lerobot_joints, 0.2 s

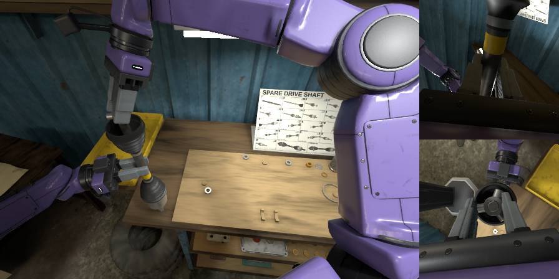R joints 140 16 60 74 133 96 -86, 484 15 483, -11 45 -89, 98 22 -1, 39. L joints 83 47 80 94 23 -61 -94, 491 10 290, -16 -99 1, 99 -16 1, 25. Torso joints 834. Base. Head -23 45. Camera 125 -32 713, 65 -28 -71, -40 -92 0
{"right_j1.pos": 140.3, "right_j2.pos": 16.5, "right_j3.pos": 60.1, "right_j4.pos": 74.0, "right_j5.pos": 132.6, "right_j6.pos": 95.7, "right_j7.pos": -86.3, "right_grip.pos": 42, "left_j1.pos": 82.8, "left_j2.pos": 46.8, "left_j3.pos": 79.9, "left_j4.pos": 94.0, "left_j5.pos": 23.0, "left_j6.pos": -61.2, "left_j7.pos": -93.6, "left_grip.pos": 26, "t1.pos": 834.4, "forward.pos": 0.0, "left.pos": 0.0, "turn_left.pos": 0.0, "pan.pos": -23.4, "tilt.pos": 45.0}

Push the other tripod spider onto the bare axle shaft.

{"right_j1.pos": 140.0, "right_j2.pos": 16.9, "right_j3.pos": 60.1, "right_j4.pos": 75.1, "right_j5.pos": 132.6, "right_j6.pos": 94.4, "right_j7.pos": -85.8, "right_grip.pos": 32, "left_j1.pos": 82.6, "left_j2.pos": 46.8, "left_j3.pos": 80.0, "left_j4.pos": 94.0, "left_j5.pos": 23.1, "left_j6.pos": -61.3, "left_j7.pos": -93.7, "left_grip.pos": 15, "t1.pos": 834.4, "forward.pos": 0.0, "left.pos": 0.0, "turn_left.pos": 0.0, "pan.pos": -23.3, "tilt.pos": 45.0}
